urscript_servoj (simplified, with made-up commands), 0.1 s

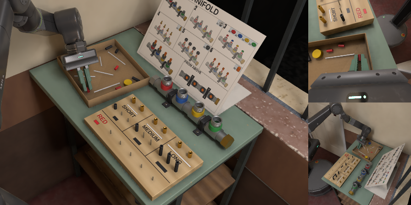R joints -25 71 57 -17 82 155, 614 122 23, -30 -45 -84, -83 55 0, 8. Torso joints 471. Base. Camera -67 -443 855, 63 29 -72, 47 -88 7
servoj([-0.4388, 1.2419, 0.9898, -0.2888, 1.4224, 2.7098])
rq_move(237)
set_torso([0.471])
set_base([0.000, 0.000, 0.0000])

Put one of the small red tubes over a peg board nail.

servoj([-0.4269, 1.1778, 1.0461, -0.2748, 1.3889, 2.6791])
rq_move(255)
set_base([0.000, 0.000, -0.0002])
